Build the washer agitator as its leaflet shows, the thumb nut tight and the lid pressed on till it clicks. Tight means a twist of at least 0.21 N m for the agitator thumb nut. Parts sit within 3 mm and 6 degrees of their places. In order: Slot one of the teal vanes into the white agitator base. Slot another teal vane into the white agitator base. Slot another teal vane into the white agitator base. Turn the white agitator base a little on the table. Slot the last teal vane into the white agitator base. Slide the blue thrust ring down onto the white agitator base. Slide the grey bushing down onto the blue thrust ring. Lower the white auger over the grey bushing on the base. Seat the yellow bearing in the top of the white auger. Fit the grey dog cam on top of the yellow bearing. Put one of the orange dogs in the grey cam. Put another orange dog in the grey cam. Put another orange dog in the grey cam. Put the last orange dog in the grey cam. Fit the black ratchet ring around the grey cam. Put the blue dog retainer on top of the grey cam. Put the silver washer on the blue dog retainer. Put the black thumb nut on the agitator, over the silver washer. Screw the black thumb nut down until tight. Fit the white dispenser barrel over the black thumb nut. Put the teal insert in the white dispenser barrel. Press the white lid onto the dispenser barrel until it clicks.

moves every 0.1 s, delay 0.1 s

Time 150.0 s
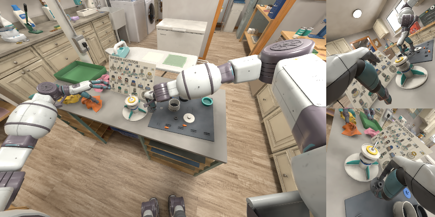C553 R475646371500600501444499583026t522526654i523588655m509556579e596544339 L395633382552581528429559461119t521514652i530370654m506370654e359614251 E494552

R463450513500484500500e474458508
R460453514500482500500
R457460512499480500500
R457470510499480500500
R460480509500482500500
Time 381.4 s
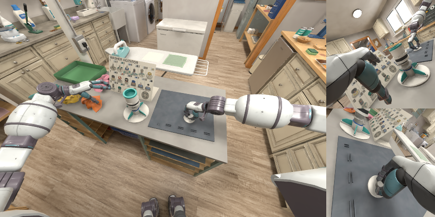C553 R547667360500600500441500581020t521535653i534575655m509576654e655569282 L395632382552581528429559461119t521514652i530370654m506370654e359613251 E494552

Rm500495500
Rt501506499i499495499m500499499
Rt502518496i499490498m500496497
Rt502520495m499495497
Rt502520495i498490497m499493497
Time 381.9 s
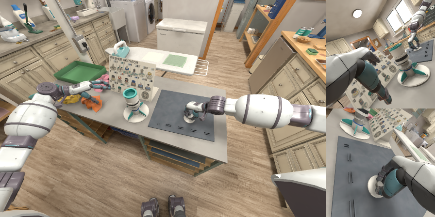C553 R547666360500600500441500581016t521537653i534573655m509574654e655569282 L395632382552581528429559461119t521514652i530370654m506370654e359613251 E494552

Rt502521494i497489496m499492497
Rt502522493i497487495m500491496
Rt503522493
Rt503523493i498486495m500490496
R500500500
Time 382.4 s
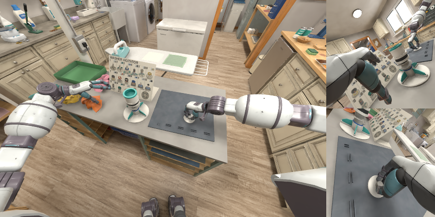C553 R548667360500600500441500581015t521537653i534573655m509573654e655569282 L395632382552581528429559461119t521514652i530370654m506370654e359613251 E494552

R500497500
R499493500
R495485501
R489478502
R478471505
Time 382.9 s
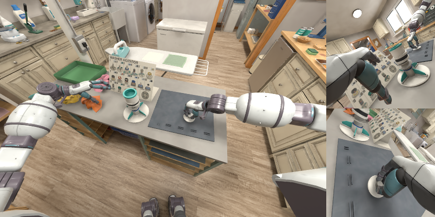C553 R545661360500600500441500581015t520537653i535573655m509573654e655568283 L395632382552581528429559461119t521514652i530370654m506370654e359613251 E494552

R468466508
R458463510499500499500t504525492e481499531
R454463511e475499537
R451462512t505526491i496486495m499489495e472500539
R450463510499500500500e469500539
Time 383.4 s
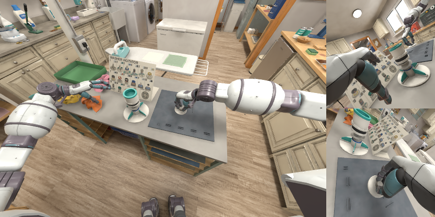C553 R524642365501600499441501581015t520538653i535573655m509573654e645568299 L395633382552581528429559461119t521514652i530370654m506370654e359613251 E494552

R449463509e466498540
R449463509499500499500i497484494
R449466508
R448465508t505527491
R446468506e454492536
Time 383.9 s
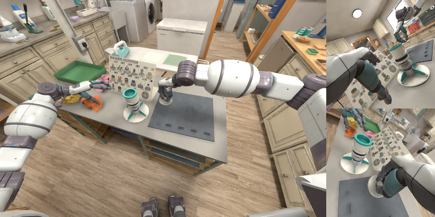C553 R497623369502600497441503581015t521538653i534573655m509573654e625566319 L395632381552581528429559461119t521514652i530370654m506370654e359613250 E494552

R445470506499500499500t505528491i496483494m499488495e451490535
R444472506t505528490e448490533
R443476507t505529490e446492531
R441480507500500500500e444492528
R441482508500500500500e443492524
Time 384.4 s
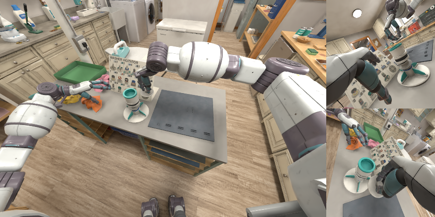C553 R467609373503600496441505581015t521538653i534573655m509573654e596561337 L395633381552581528429559461119t521514652i530370654m506370654e359613250 E494552

R447488507500500500500e447494518
R455497506e455499512
R469506504500500500500e469504507
R481511503e481506503
R493513502
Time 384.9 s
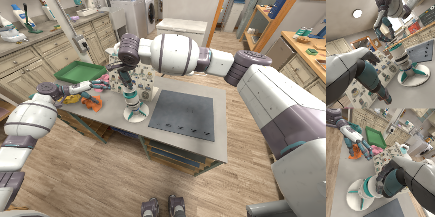C553 R447609376504600495441507581015t521538653i534573655m509573654e576561343 L395633382552581528429559461119t521514652i530370654m506370654e359613251 E494552

R498508500
R501504500
hold
hold
Ri497482493
hold
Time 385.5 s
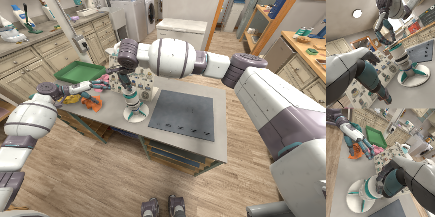C553 R446611376504600495441506581015t521538653i534573655m509573654e575562343 L395632382552581528429559461119t521514652i530370654m506370654e359613251 E494552

hold
R500503499
R499506498
R499507499499500501500
R499505500
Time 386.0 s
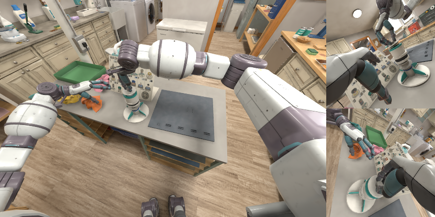C553 R446613376504600495441506581015t521538653i534573655m509573654e575564342 L395633382552581528429559461119t521514652i530370654m506370654e359613251 E494552

R500503501500500500500
R499502501
R499501501
R499502501
R500502500502500501500
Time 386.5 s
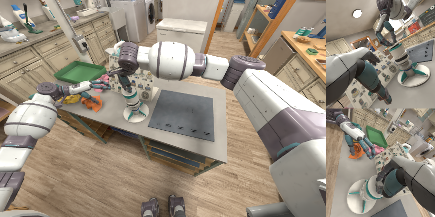C553 R445614376503600495441506581015t521538653i534573655m509573654e575564342 L395633382552581528429559461119t521514652i530370654m506370654e359613251 E494552

R502502499504500503500
R503502497503500503500
R502502497502500502500
R500501500
R499502501
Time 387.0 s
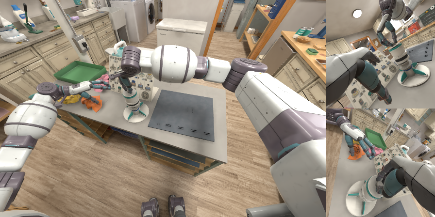C553 R446615376500600499441500581015t521538653i534573655m509573654e577567341 L395632382552581528429559461119t521514652i530370654m506370654e359613251 E494552

hold
hold
hold
R500502500
R500504501i496481493m500490496
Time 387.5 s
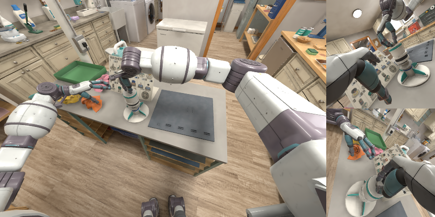C553 R445616376500600499441500581015t521538653i534573655m509573654e577567341 L395632382552581528429559461119t521514652i530370654m506370654e359613251 E494552

R500505500
R500508500
R500510500
R501511500
hold
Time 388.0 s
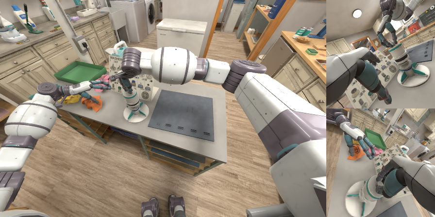C553 R445616376499600500441500581015t521538653i534573655m509573654e577568342 L395633382552581528429559461119t521514652i530370654m506370654e359613251 E494552

R500509501t504529490i497485494m499488494
R500506501e500499501
R500502501e501496501
R500498500
R500494500
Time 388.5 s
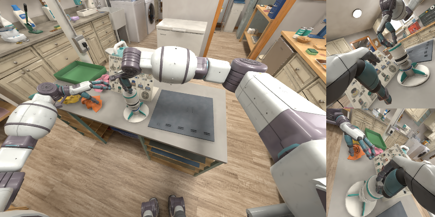C553 R445616376500600499441500581015t521538653i534573655m509573654e577566341 L395633381552581528429559461119t521514652i530370654m506370654e359613251 E494552

R500494500
hold
hold
hold
hold
R500502500
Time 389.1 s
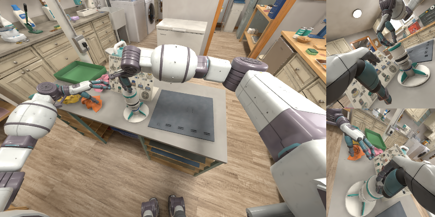C553 R445614376500600499441500581015t521538653i534573655m509573654e577566342 L395632382552581528429559461119t521514652i530370654m506370654e359613251 E494552

R500503500
R501504500
R500504500
R500503500
hold
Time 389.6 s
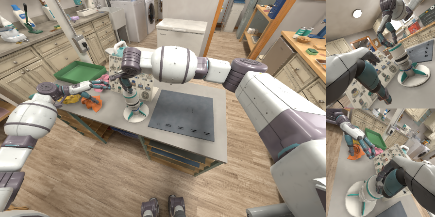C553 R445616376500600499441500581015t521538653i534573655m509573654e577566341 L395632382552581528429559461119t521514652i530370654m506370654e359613251 E494552

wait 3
R500501500
hold
hold
Rt502515496i498492498m499494498
Rt500499500i500499500m500499500
Ri500501500m500501500
hold
Rt500500499i500501500m500501500
Rt500499500i500501500m500501500
R501500500t500496500i500505500m500506500
R500499500t501493500i500511499m500511500
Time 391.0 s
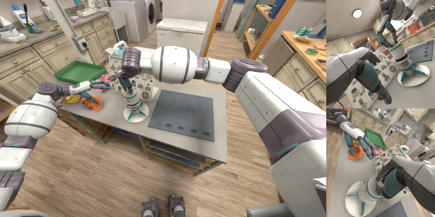C553 R446616376500600499441500581020t520535653i535575655m509575654e578567341 L395633382552581528429559461119t521514652i530370654m506370654e359613251 E494552

R500493500t501492500i499514499m500513500
R500486500t501496500i499509499m500508500
R502476498i499503500m500503500
R505470493t500501500e505483502
R513474481m500499500e514485500
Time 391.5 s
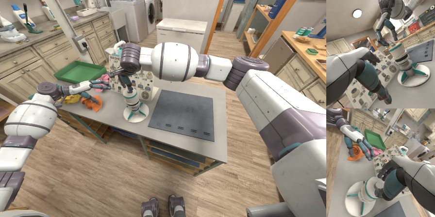C553 R446609375500600500441500581040t521528653i534588654m509588654e579562342 L395632382552581528429559461119t521514652i530370654m506370654e359613251 E494552

R522484470e523492496
R528493462e528499493
R530494460500500500500e530499491
R530497460e528499491
R526498463e524499491
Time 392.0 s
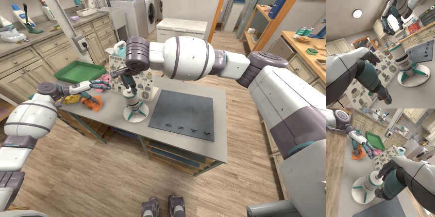C553 R459601358499600501441499581038t521528653i534587655m509587654e593560338 L395632382552581528429559461119t521514652i530370654m506370654e359613251 E494552

R519499472
R512499483
R506501492
hold
hold
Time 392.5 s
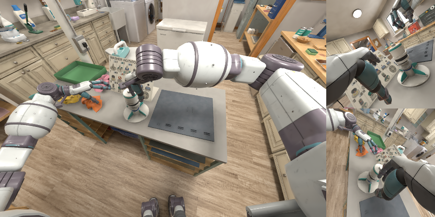C553 R466601348499600500441499581038t521528653i534587655m509587654e598560336 L395633382552581528429559461119t521514652i530370654m506370654e359613251 E494552

hold
hold
hold
hold
hold
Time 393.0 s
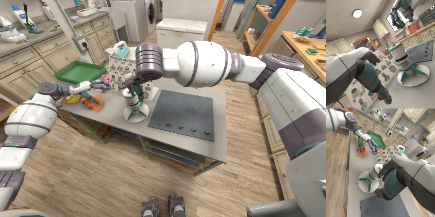C553 R466601348499600500441500581038t521528653i534587655m509587654e598560336 L395633382552581528429559461119t521514652i530370654m506370654e359613251 E494552

hold
hold
hold
hold
hold
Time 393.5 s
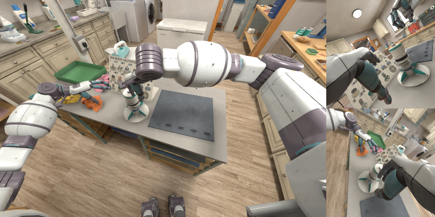C553 R466601348499600500441500581038t521528653i534587655m509587654e598560336 L395633382552581528429559461119t521514652i530370654m506370654e359613251 E494552

done
